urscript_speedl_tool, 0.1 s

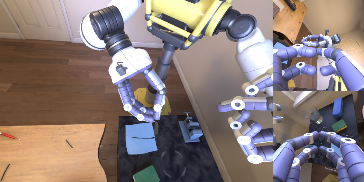R 111 395 238, 54 61 -58, -80 58 -15, 0, tips 29 -9 234, 29 13 235, -29 13 234, -29 -13 234. L 259 246 172, -91 22 35, -4 -89 46, 0, tips 0 0 234, 29 -18 173, -29 -18 173, -29 18 173. Camera 678, 9 77 64, 99 -12 0

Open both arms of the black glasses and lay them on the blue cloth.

speedl(in_tool([-0.057, -0.008, 0.059, -0.50, -0.20, -0.48]), a=5) # right
rq_move(255) # right
set_thumb([0.000, 0.000, 0.000]) # right
set_index([0.000, 0.000, 0.000]) # right
set_middle([0.000, 0.000, 0.000]) # right
set_ring([0.000, 0.000, 0.000]) # right
speedl(in_tool([0.000, 0.000, 0.001, 0.00, 0.00, 0.00]), a=5) # left
rq_move(255) # left
set_thumb([0.000, 0.000, 0.000]) # left
set_index([0.000, 0.000, 0.000]) # left
set_middle([0.000, 0.000, 0.000]) # left
set_ring([0.000, 0.000, 0.000]) # left
